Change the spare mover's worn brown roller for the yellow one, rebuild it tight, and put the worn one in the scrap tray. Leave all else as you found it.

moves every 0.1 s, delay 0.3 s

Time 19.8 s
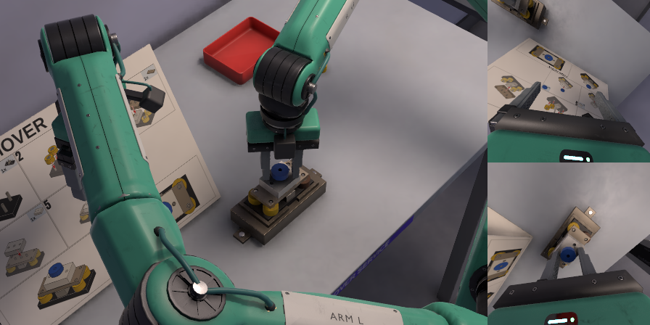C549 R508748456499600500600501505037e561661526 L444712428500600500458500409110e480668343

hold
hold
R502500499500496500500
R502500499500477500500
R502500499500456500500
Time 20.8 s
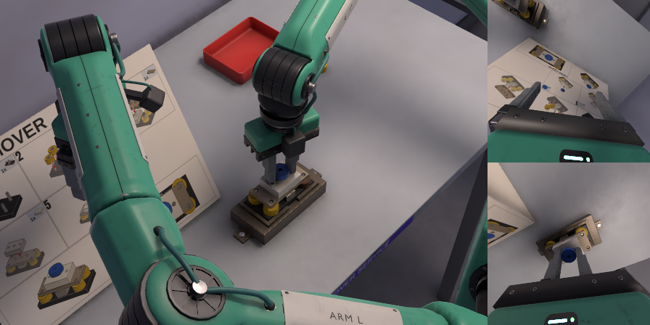C549 R508748456499600500587501549029e559667529 L444712428500600500458500409110e480668343

R501500499499445501500e498514505
R502500499499445501500
R502500499499445501500
R501500499499444500500
R501500499499445500500e497513503
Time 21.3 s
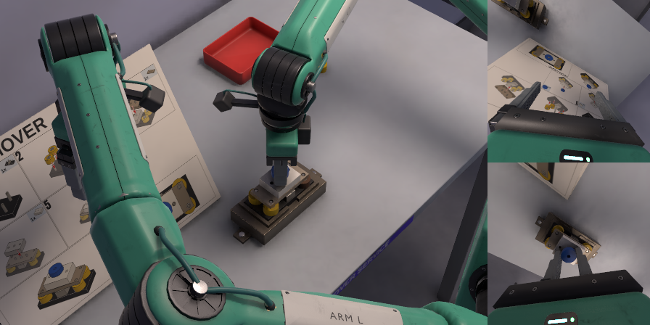C549 R508748457500600500492500600029e558674532 L444712428500600500458500409110e480668343

R502500499500445500500
R502500499500445500500
R501500499499445500500
R501500499499445500500e498511502
R502500499500446500500
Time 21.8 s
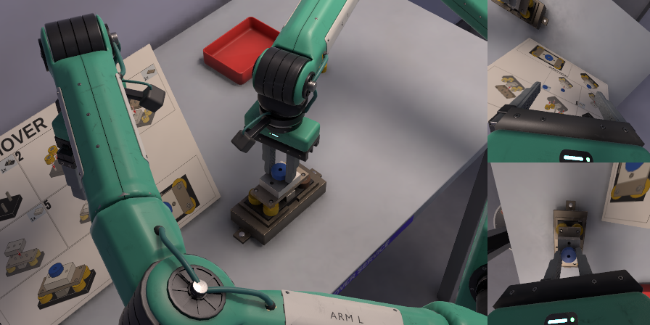C549 R508748457499600500410499543029e557681534 L444712428500600500458500409110e480668343

R502500499500446500500
R501500499500445500500
R501500499499445500500e499510502
R501500499499446500500
R502500499500446501500
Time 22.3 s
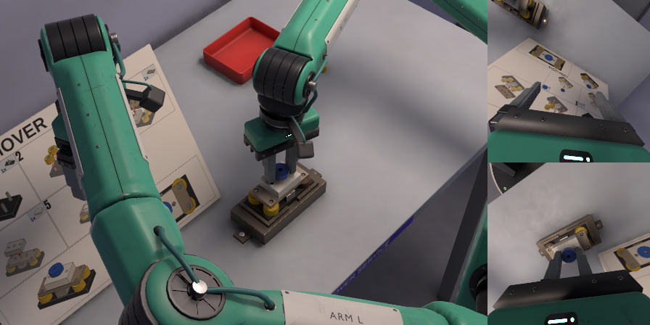C549 R508748457499600500417500444029e556686535 L444712428500600500458500409110e480668343

R502500499500445501500
R501500499499445500500e499509501
R501500499499446500500
R502500499500450501500
R501500499499468500500
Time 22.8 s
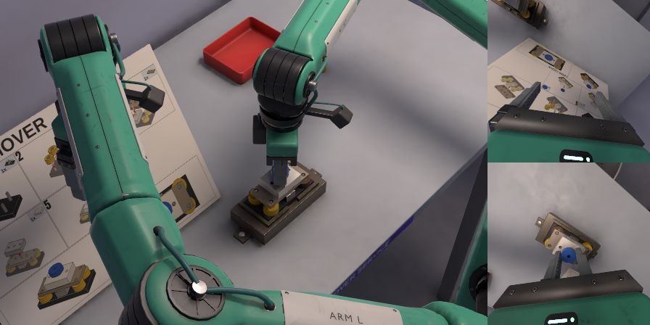C549 R508748457499600501496501400029e556691536 L444712428500600500458500409110e480668343

R501500499499489500500
hold
hold
R502500499500501500510
R502500499500501500508
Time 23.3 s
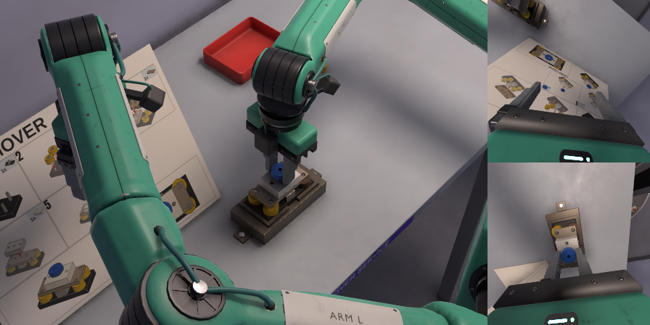C549 R508748457499600500570501428029e555694536 L444712428500600500458500409110e480668343

hold
hold
R500499501499512500500
R501499501500534500500e501495500
R501499500500550500500
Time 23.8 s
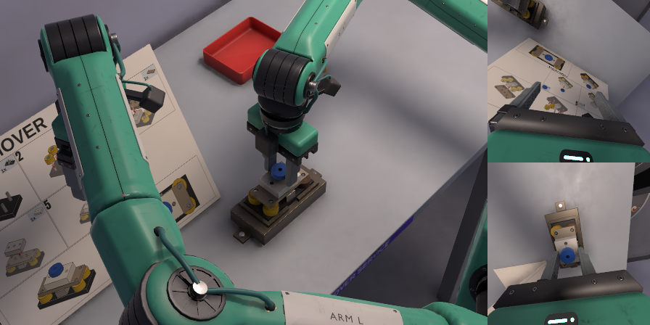C549 R509749456499600500569501428037e555694536 L444712428500600500458500409110e480668343

R501499499500554500500
R501499500500554500500e501492499
R501499500500555500500
R501499499500554500500
R501499500500554500500e501492499
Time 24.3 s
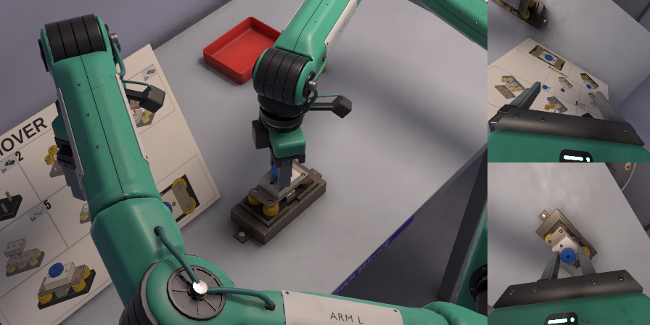C549 R508749456499600500511500401037e556692536 L444712428500600500458500409110e480668343

R501499500500554500500
R501499500499555500500
R501499500499555500500e502492499
R501499500500554500500
R502499499500554500500
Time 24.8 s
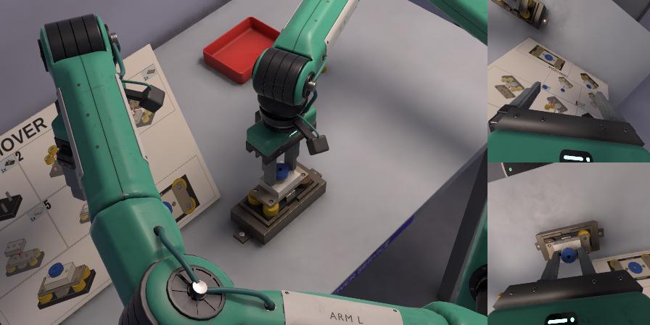C549 R508748456499600500420500440037e556687535 L444712428500600500458500409110e480668343

R502499500500554500500e501490497
R501499500500555500500
R501499500500555500500
R501499500500554500500e501489496
R501499500500554500500
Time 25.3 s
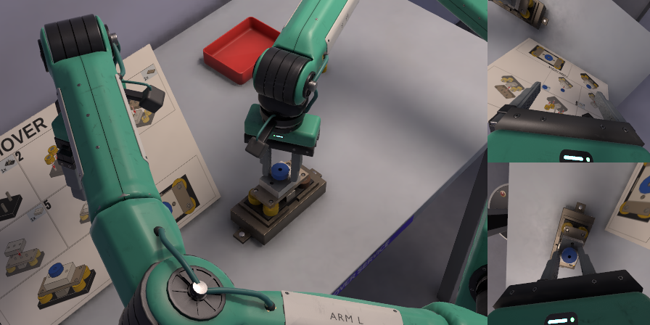C549 R509748456499600500408499539037e557681534 L444712428500600500458500409110e480668343

R501499500500555500500
R501499499500555500500
R501499500500554500500e501487494
R501499500500554500500
R501499500500554500500
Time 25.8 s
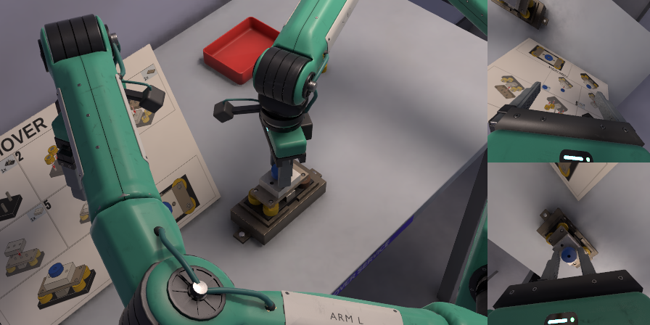C549 R508748456499600500488500599037e558675532 L444712428500600500458500409110e480668343

R501499500500554500500e501486493
R501499500500554500500
R502499500500555500500
R502499500500542500500
R501499500500519500500
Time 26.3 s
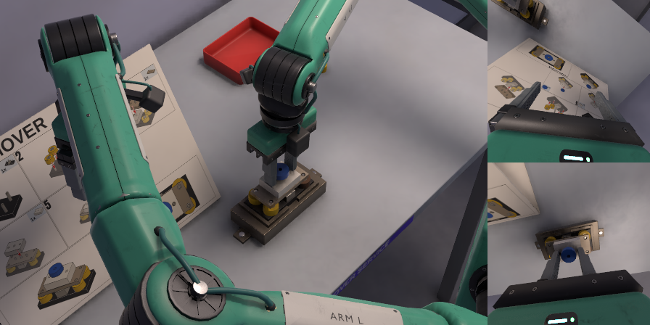C549 R508748456499600500579501561037e560667529 L444712428500600500458500409110e480668343

R501499500500505500500
hold
hold
R501499500500499500463
hold
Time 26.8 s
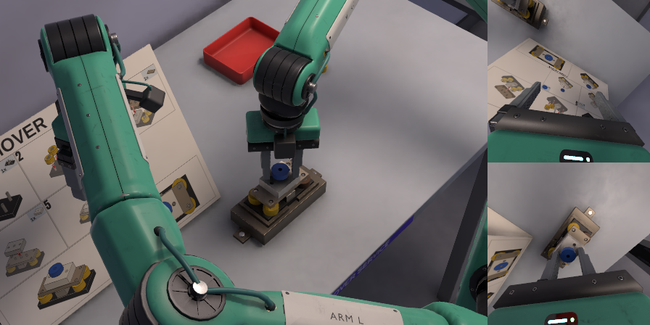C549 R508748456499600500600501506037e560662527 L444712428500600500458500409110e480668343

R501500500
hold
R501500500500496500500
R501500499500477500500e498506502
R502500499500457501500
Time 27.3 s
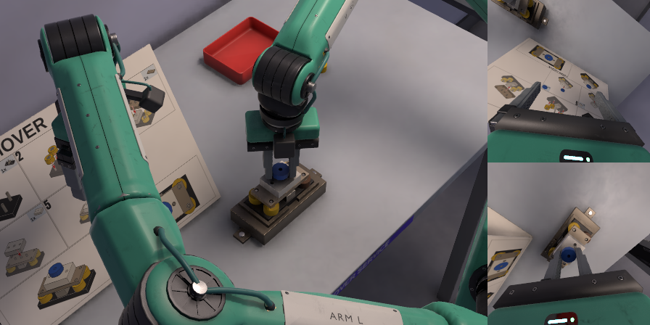C549 R508748456499600500600501506028e560662527 L444712428500600500458500409110e480668343

R501500499500447501500
R501500500500445500500
R501500500499445500500
R501500499499445500500e497515506
R501500499499445501500
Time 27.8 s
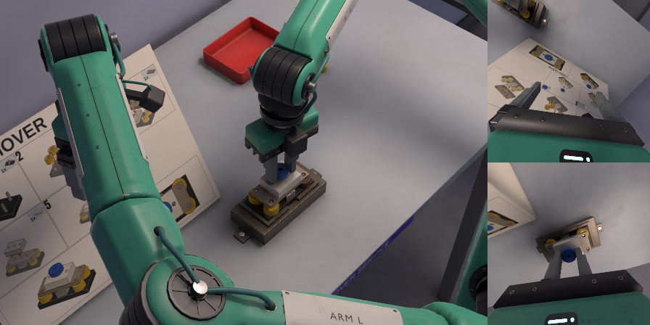C549 R508748456499600500576500566028e560667529 L444712428500600500458500409110e480668343

R501500499499445501500
R501500499499446500500
R501500499499446500500e498513504
R501500499499445500500
R501500499499445500500
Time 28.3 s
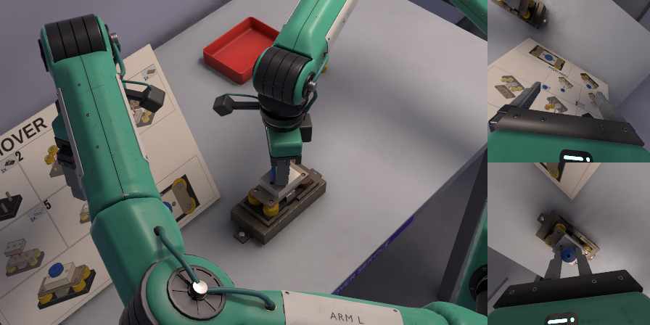C549 R508748457499600500491499600028e558675532 L444712428500600500458500409110e480668343

R501500499499446500500
R501500499500446500500e498512503
R502500499500445500500
R502500499499445500500
R502500499499446500500e498511502
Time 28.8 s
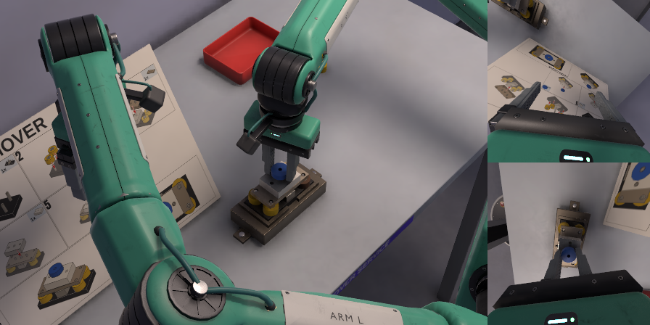C549 R508748457499600500410499543028e557682534 L444712428500600500458500409110e480668343

R502500499500446500500
R502500499500445500500
R502500499500445500500
R502500499499446500500e499509501
R502500499499446500500
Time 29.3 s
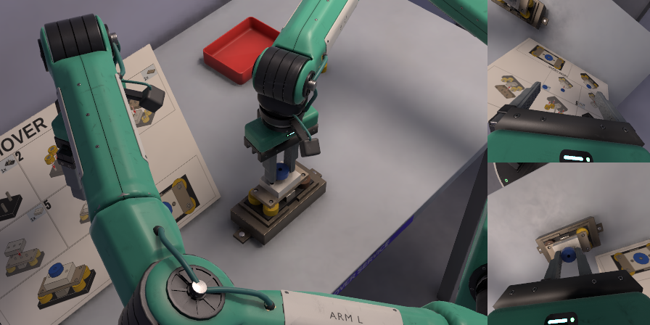C549 R508748457499600501424500435028e556686535 L444712428500600500458500409110e480668343

R502500499500445500500
R502500499500445500500
R502500499500446500500e499508501
R502500500500450500500
R502500500500468500500
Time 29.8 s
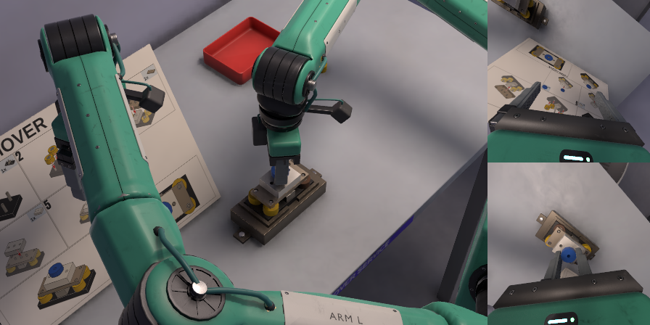C549 R508748457499600500518501402028e556691536 L444712428500600500458500409110e480668343

hold
hold
hold
R502500500500500500510
R502500500500500500509
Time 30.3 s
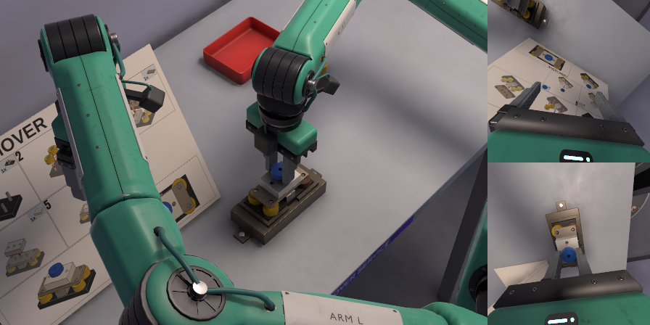C549 R508748456500600500570500428028e555694536 L444712428500600500458500409110e480668343

hold
hold
R501499500500512501500
R501499500500533500500
R501499500500546500500e501493500
R501499500500550500500
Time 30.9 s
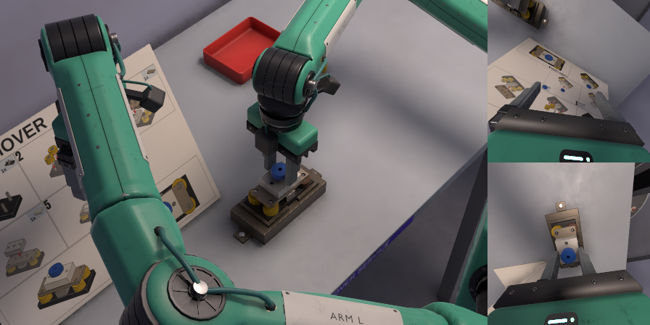C549 R508748456500600500570500428037e555694536 L444712428500600500458500409110e480668343

R501499499500551500500
R501499500500551500500e501493499
R501499500500551500500
R501499500499551500500
R501499500499551500500e501493499
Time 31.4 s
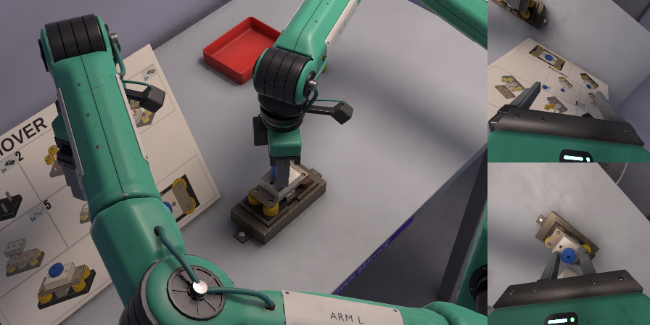C549 R508748456499600500496500400037e556691536 L444712428500600500458500409110e480668343

R501499500500551500500
R501499499500550500500
R501500500500550500500e501492498
R501499500500551500500
R501499500500551500500
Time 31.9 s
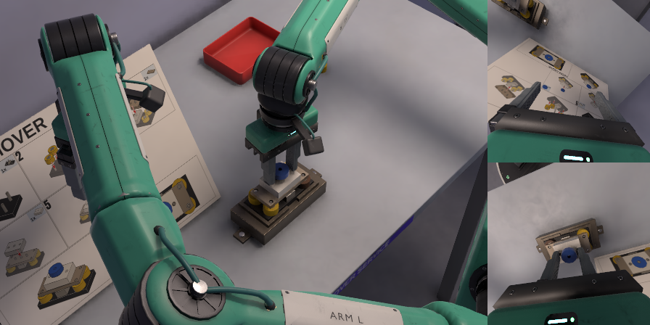C549 R508748456499600500415499447037e557686535 L444712428500600500458500409110e480668343

R501499500500551500500
R501499500500551500500e501490497
R501499499500551500500
R501499499500551500500
R502499500500550500500e501490497
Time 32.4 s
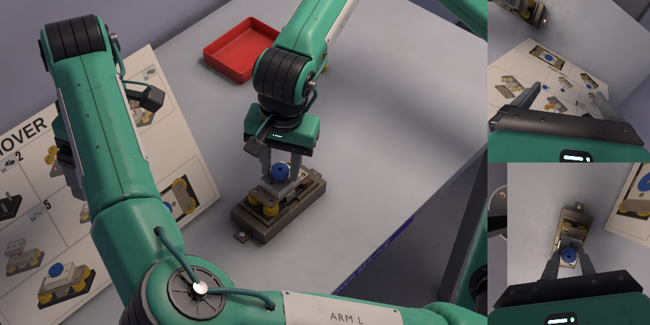C549 R508748456499600500409499541037e557682534 L444712428500600500458500409110e480668343

R501499500500550500500
R501499500500551500500
R501499500500551500500e502488496
R502499500500539500500
R501499500500519500500
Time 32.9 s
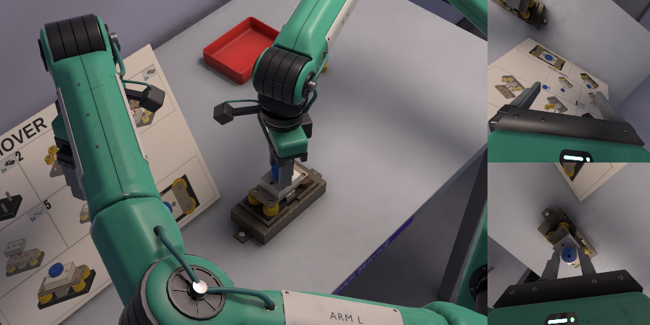C549 R508748456499600500482500598037e558676532 L444712428500600500458500409110e480668343

hold
hold
R501499500500499500463
hold
hold
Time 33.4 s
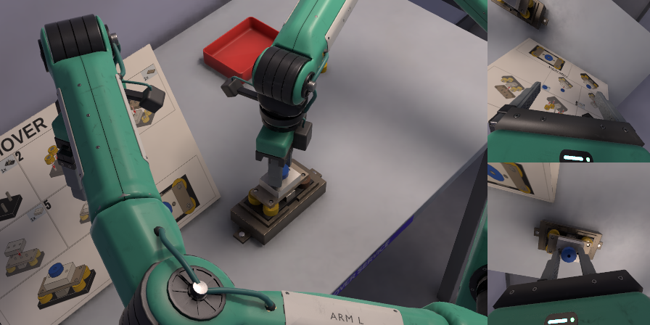C549 R508748456499600500537500593037e559672531 L444712428500600500458500409110e480668343

hold
R502499500500497500500
R502499500500479501500
R502499499500459501500
R501499499500450500500
